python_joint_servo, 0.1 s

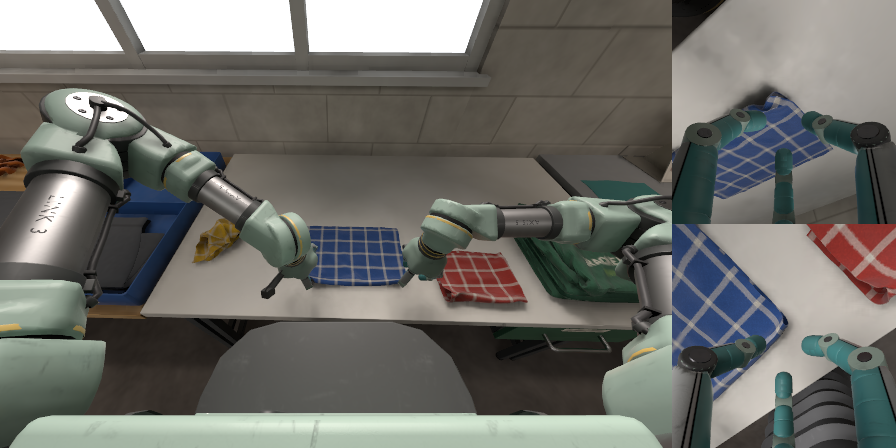R joints 82 48 -98 132 -143 100 42, 391 -198 901, 14 0 -99, -96 -24 -13, 38, tips 0 -28 147, 23 14 146, -23 13 147. L joints 102 20 -126 132 81 -79 48, 406 88 902, 31 0 -95, 8 100 3, 39, tips 0 27 146, 24 -14 147, -23 -14 146. Torso joints 395. Base. Head 0 49. Camera 104 -1 1427, 66 0 -75, 0 -100 0
right.servo_j([1.424, 0.840, -1.710, 2.309, -2.489, 1.738, 0.729])
right.gripper.move(0.038)
right.move_thumb(0.000, -0.028, 0.147)
right.move_index(0.023, 0.014, 0.146)
right.move_middle(-0.023, 0.013, 0.147)
left.servo_j([1.787, 0.346, -2.196, 2.298, 1.417, -1.381, 0.837])
left.gripper.move(0.039)
left.move_thumb(0.000, 0.027, 0.146)
left.move_index(0.024, -0.014, 0.147)
left.move_middle(-0.023, -0.014, 0.146)
torso.move(0.395)
base.move(0.000, 0.000, 0.000)
head.move(0.000, 0.849)

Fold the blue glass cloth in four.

right.servo_j([1.420, 0.831, -1.706, 2.310, -2.496, 1.749, 0.759])
right.gripper.move(0.044)
right.move_thumb(0.000, -0.032, 0.147)
right.move_index(0.027, 0.016, 0.146)
right.move_middle(-0.027, 0.016, 0.147)
left.servo_j([1.786, 0.360, -2.190, 2.270, 1.425, -1.350, 0.748])
left.gripper.move(0.044)
left.move_thumb(0.000, 0.032, 0.146)
left.move_index(0.028, -0.016, 0.146)
left.move_middle(-0.027, -0.016, 0.146)
